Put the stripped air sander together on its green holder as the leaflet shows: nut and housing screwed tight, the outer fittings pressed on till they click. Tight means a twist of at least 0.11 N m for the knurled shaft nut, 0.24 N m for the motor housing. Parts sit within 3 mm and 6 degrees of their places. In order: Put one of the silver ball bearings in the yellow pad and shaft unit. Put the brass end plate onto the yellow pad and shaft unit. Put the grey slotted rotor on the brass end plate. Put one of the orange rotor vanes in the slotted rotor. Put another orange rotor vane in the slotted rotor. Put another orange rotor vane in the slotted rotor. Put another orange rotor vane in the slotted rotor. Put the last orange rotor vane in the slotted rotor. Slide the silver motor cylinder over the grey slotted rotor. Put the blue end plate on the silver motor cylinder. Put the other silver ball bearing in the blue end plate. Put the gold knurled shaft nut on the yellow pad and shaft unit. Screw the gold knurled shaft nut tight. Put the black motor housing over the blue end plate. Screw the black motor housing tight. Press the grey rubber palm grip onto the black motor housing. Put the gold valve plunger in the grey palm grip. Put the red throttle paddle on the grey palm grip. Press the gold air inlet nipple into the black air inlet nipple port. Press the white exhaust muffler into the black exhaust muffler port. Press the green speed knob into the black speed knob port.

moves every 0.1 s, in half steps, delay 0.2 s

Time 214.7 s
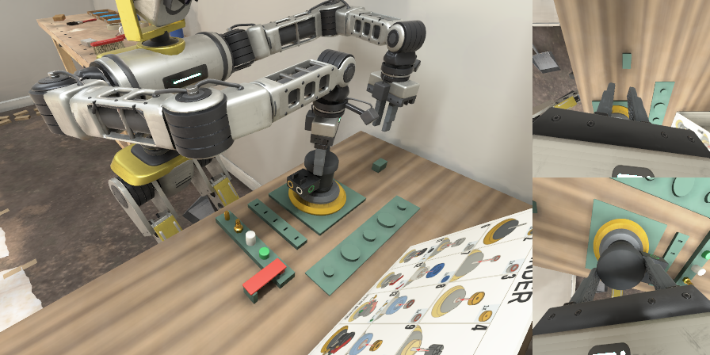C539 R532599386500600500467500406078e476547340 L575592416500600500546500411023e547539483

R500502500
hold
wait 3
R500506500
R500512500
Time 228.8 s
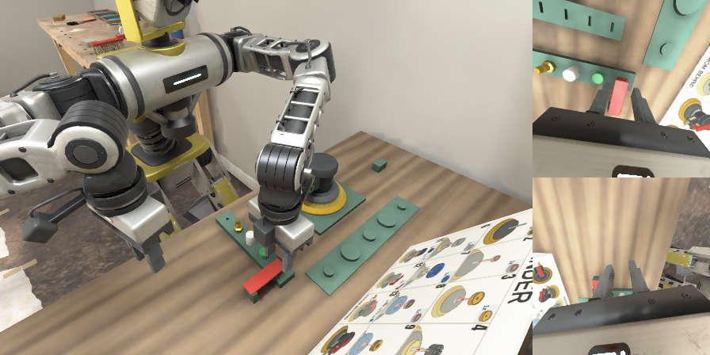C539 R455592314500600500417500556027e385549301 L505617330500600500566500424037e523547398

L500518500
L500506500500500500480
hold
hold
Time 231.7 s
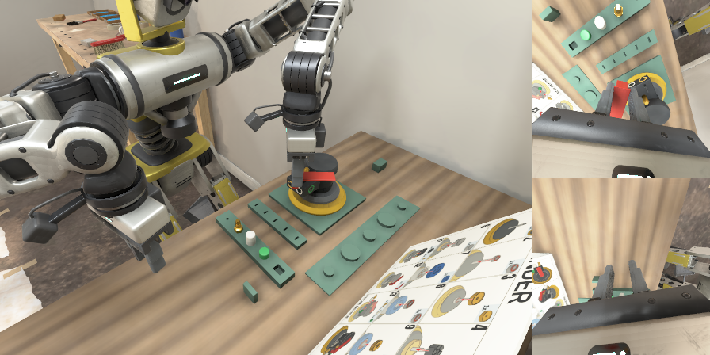C539 R455592314500600500417500556027e385549301 L515592364500600500497500600026e535514430

L510504535500436500500e495480529
L507504527500452500500e495486521
L506504517500470500500e498492511
Le499496504
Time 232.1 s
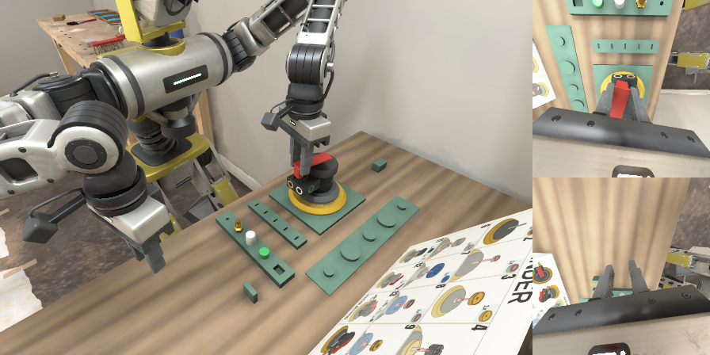C539 R455592314500600500417500556027e385550301 L517592374500600500444500583026e534508438

L500500500500496500500
L500500500
hold
L502502499
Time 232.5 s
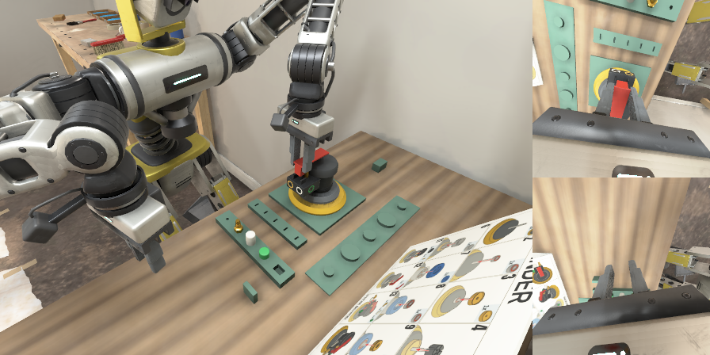C539 R455592314500600500417500556027e385549301 L518593375500600500436500577026e534507439

L502510499
L500516500
L500516500
L500512500
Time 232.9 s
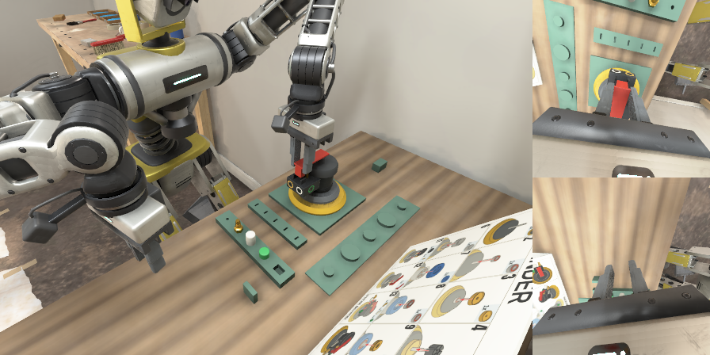C539 R455592314500600500417500556027e385549301 L518594375500600500436500577026e534508438

hold
hold
L499500498
hold
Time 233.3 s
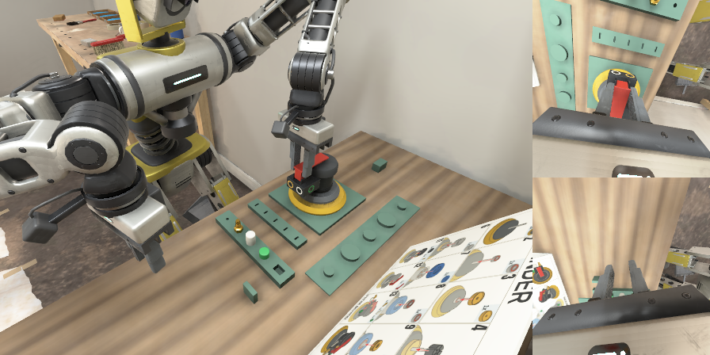C539 R455592314500600500417500556027e385549301 L518596375500600500436500577026e534509438

L500504500
L500510500
L500516500
L500518500
L500522500
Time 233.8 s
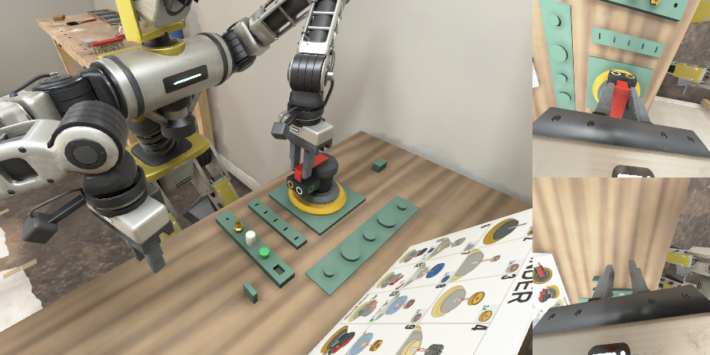C539 R455592314500600500417500556027e385549301 L518597375500600500436500577026e535509437

hold
L500520500
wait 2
L500508500
L500496500
L500494500
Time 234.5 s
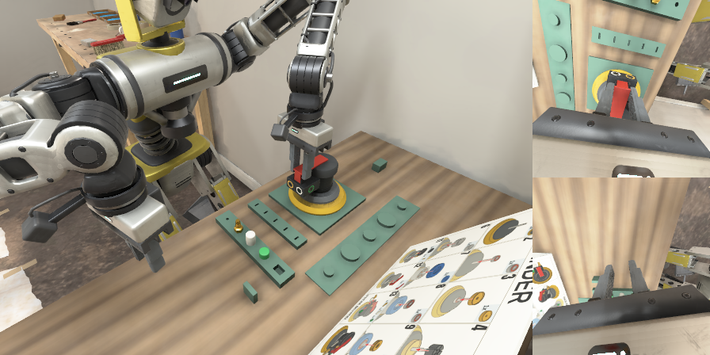C539 R455592314501600500417500556027e385549301 L518597375500600500436500577026e535509437

hold
hold
hold
L500500500
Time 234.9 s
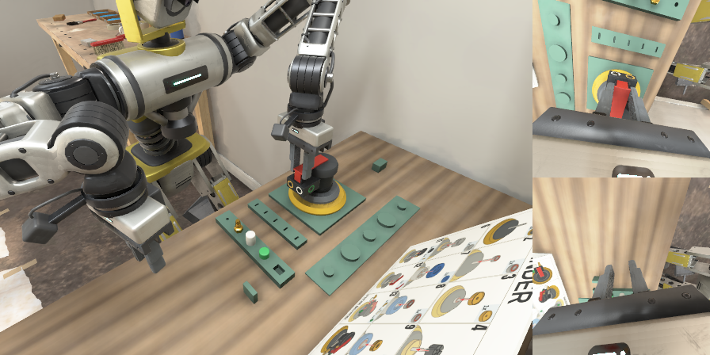C539 R455592314500600500417500556027e385549301 L518597375500600500436500577026e535509437

hold
hold
hold
R508506512504516505500 L500500500500500500511
R516512528510532511500 L500494500
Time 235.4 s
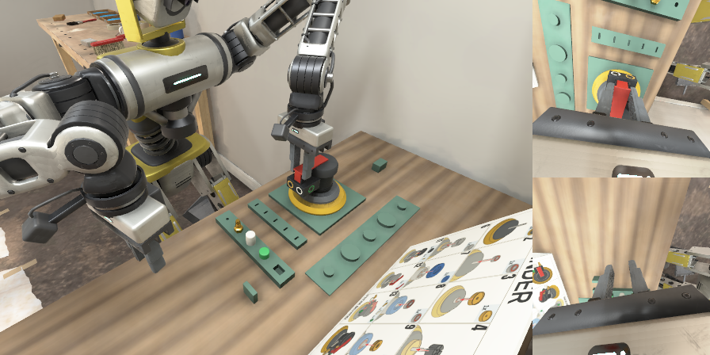C539 R455592314500600500417500556027e385549301 L518597375500600500436500577026e535509437

R524518540514548516500 L503470501
R529522547515558520500 L510450509
R530522551515560525500 L536466530500498500500
R531522553511560526500 L562498551500498500505
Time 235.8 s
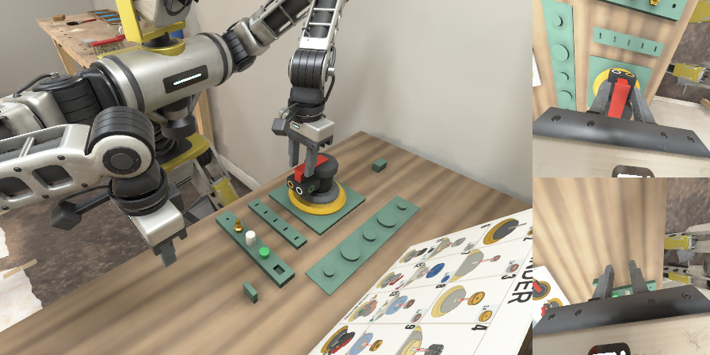C539 R460595321491599511440486579027e395550298 L519592376500600500436500577037e535508440

R533522554510562528500 L565516554
R533522552509562531500e567502498 L551518544
R530522551507560533500e566500501 L530520526e517524526
R533520552504558535500 L512524511e516524509
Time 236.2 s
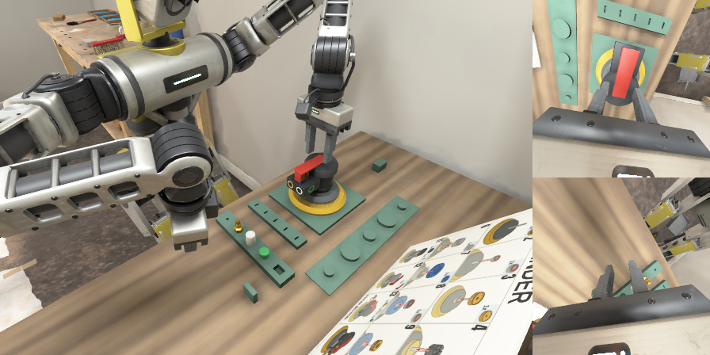C539 R466600333478594525485471595027e410551297 L531593386500600499436501577042e539511452

R533520552502556537500 L503522503
R532520550501556540500 L500518500
R532520550499554540500
R532520550498552543500
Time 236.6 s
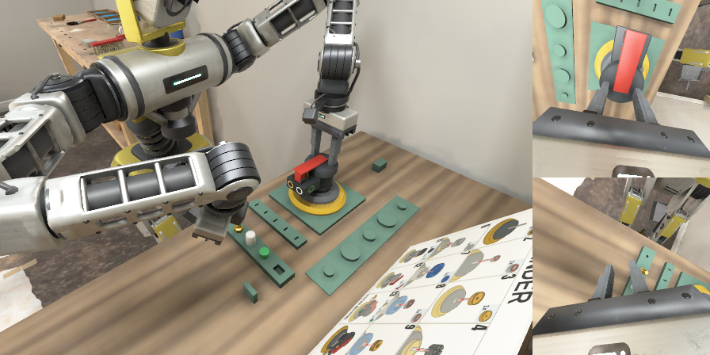C539 R473604344466586539533472590027e424552298 L533596387500600500436501577042e541514454

R532520548496548544500
R530516545495542542500 L500514500500500500500
R525512536497532533500
R517508524497522522500
